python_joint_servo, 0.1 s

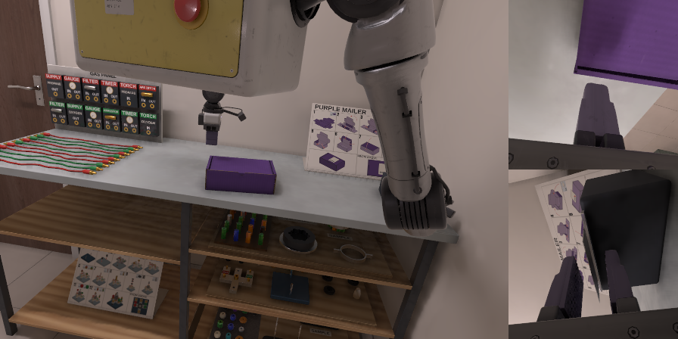R joints 18 21 -4 53 -28 28 137, 638 -397 74, 98 19 0, 0 1 -100, 26. L joints 86 45 -123 104 77 -56 2, 466 253 133, 0 0 -100, -88 -48 0, 0. Torso joints 602. Base. Camera -395 -296 415, 86 38 -34, 43 -90 10
right.servo_j([0.308, 0.363, -0.067, 0.919, -0.490, 0.485, 2.393])
right.gripper.move(0.026)
left.servo_j([1.497, 0.784, -2.142, 1.814, 1.343, -0.983, 0.038])
left.gripper.move(0.000)
torso.move(0.602)
base.move(0.000, 0.000, 0.000)

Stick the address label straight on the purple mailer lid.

right.gripper.move(0.022)
